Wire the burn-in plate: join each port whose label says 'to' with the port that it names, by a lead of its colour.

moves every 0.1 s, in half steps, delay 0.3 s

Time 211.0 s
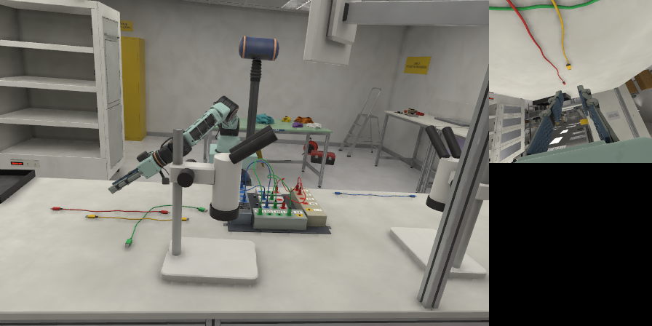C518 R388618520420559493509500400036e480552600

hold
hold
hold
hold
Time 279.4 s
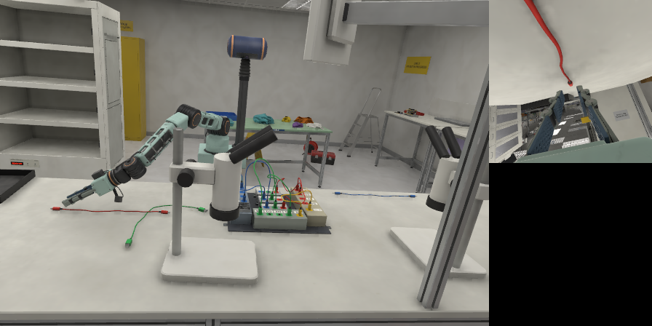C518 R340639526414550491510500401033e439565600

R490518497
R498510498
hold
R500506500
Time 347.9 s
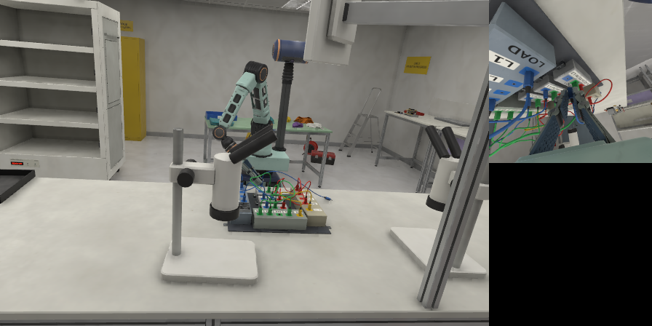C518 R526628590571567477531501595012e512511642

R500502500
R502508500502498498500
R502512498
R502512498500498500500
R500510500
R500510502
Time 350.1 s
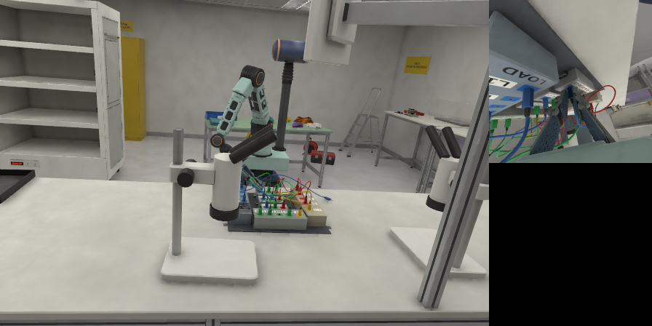C518 R526635590573564477529501596012e509516635

hold
hold
hold
R500500502500500502511
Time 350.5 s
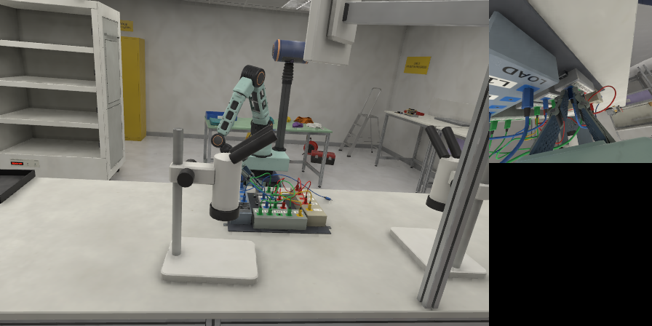C518 R526635590572565478529500596012e509516636

R500500502502500502500
hold
hold
hold
hold
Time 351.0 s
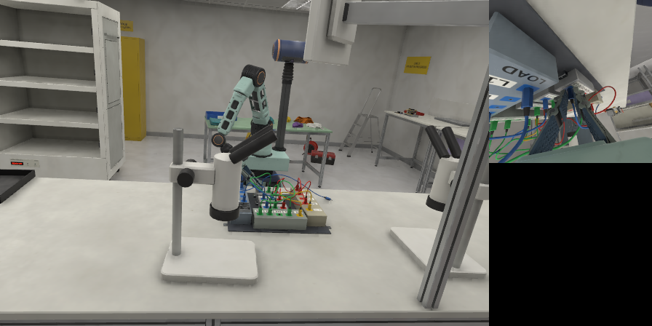C518 R526635590572566478530500596019e510515636

R482462505
R466422511
R470396509
R484386503
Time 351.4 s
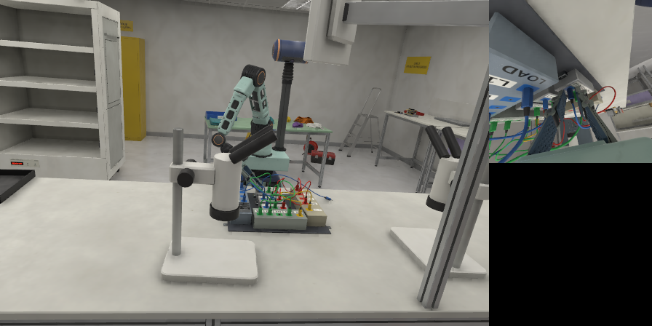C518 R526635590572566478529500596024e510515636

R496378498
R502376496500496500500
R508386490500484502500
R517394481502470506513
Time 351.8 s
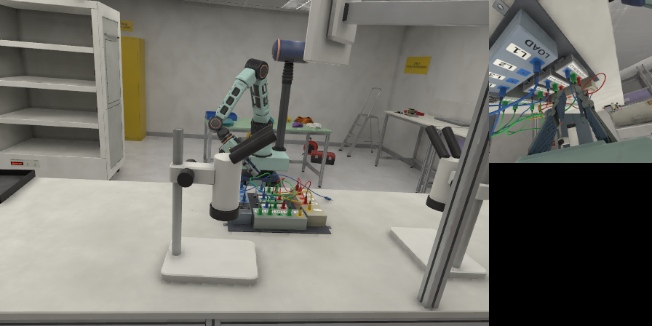C518 R520615592571567478530500596023e514507650

R531416467503454512500
R542442458501444516500
R550470452499440516500
R554492456497438516500
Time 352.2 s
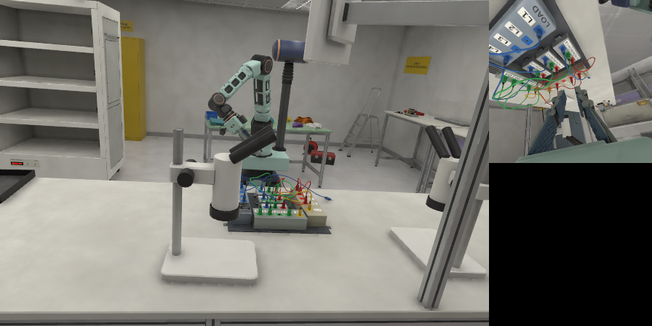C518 R522590590571569486519500598024e519502661

R559502467495438516500
R563504475493438518500
R565502483489438516500
R565502487487440513500
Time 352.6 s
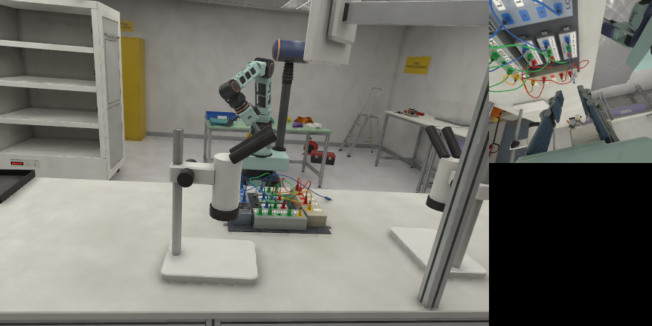C518 R531582581560578515476500597037e521507648

R564504493487440513500
R566504497485438513500
R566504501483440511500
R564502503484440507500
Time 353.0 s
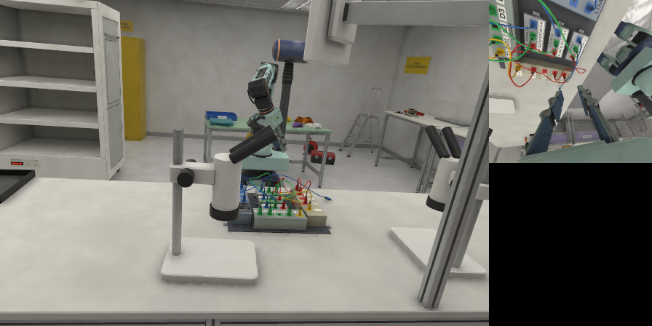C518 R544582577538586533435500576037e528511639

R562502505482440505500
R562504505482440503500
R564506509482440503500
R562508511480440501500
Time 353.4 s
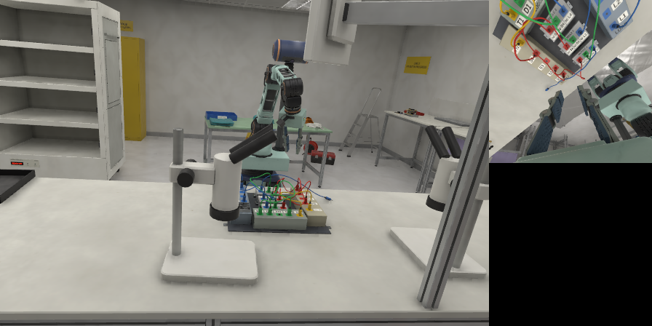C518 R558583577514593535408500538037e537512638

R560512513480440497500
R558512512480440495500
R554516512482440493500
R553520516482440491500
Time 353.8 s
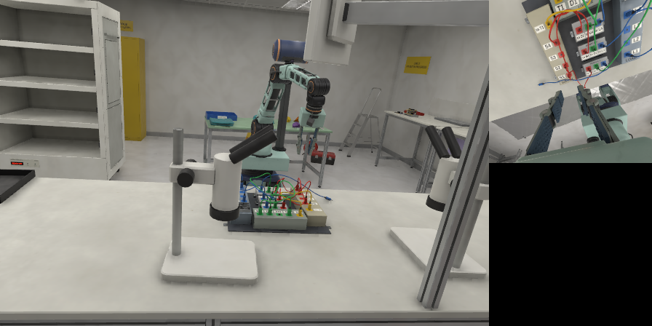C518 R572584578498597523400499493037e543510643

R549524518484440489500
R547528520487440487500
R545532522487440483500
R541534524489440483500
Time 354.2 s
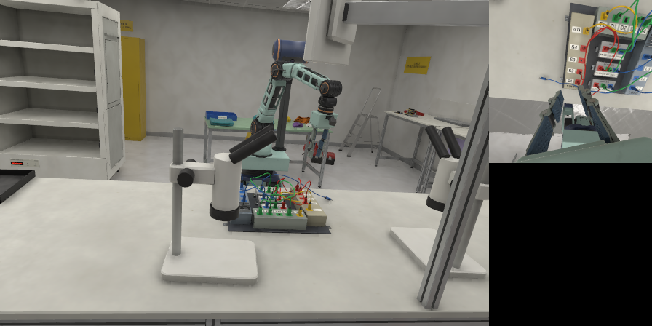C518 R582587581494599510411499454037e544507650

R535536524491440482500
R531542523491440482500
R529548525493440482500
R533552529497442480500
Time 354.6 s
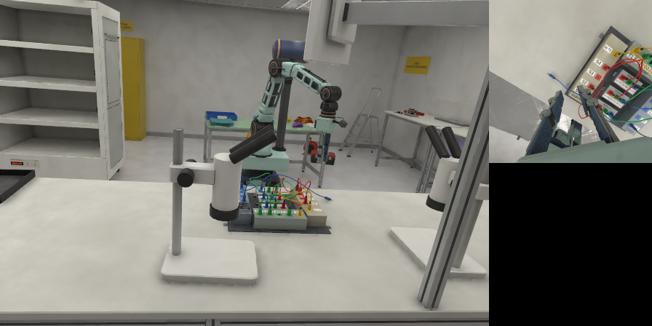C518 R594595586504600497445500416037e542504656

R537564534499448482500
R539578536499454486500
R535580532500472490500
R525570521500488496500
